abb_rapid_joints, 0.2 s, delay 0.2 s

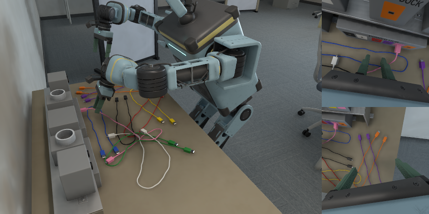R joints 137 79 -90 124 94 -86 25, 447 -360 209, 28 10 -96, 34 -94 0, 110. L joints 122 10 -100 94 63 -78 89, 558 -23 75, 45 -1 -89, -3 -100 0, 32. Torso joints 362. Base. Camera 677 968 680, -34 -78 -53, -91 40 0
T_ROB_R: MoveAbsJ [136.9,79.4,-90.2,123.7,94.5,-86.2,25.1], vmax, fine, tool0;
T_ROB_R: g_MoveTo 110.0;
T_ROB_L: MoveAbsJ [121.5,9.6,-100.4,94.3,63.1,-77.5,88.6], vmax, fine, tool0;
T_ROB_L: g_MoveTo 31.7;
Set_torso [362.4];
Set_base [0.0,0.0,0.0];

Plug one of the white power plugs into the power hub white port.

T_ROB_L: MoveAbsJ [122.9,28.3,-102.5,112.2,61.3,-75.6,86.4], vmax, fine, tool0;
